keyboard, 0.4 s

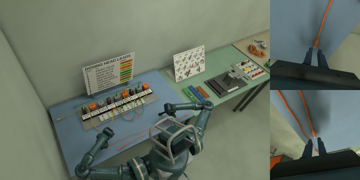R 421 1403 862, 38 91 19, -43 -1 90, 18. L -188 1401 560, -37 91 -18, 45 1 -89, 18. Base. Camera 1451, 5 77 63, 100 -7 0

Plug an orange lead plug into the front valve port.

R> a1 f26 L> f29
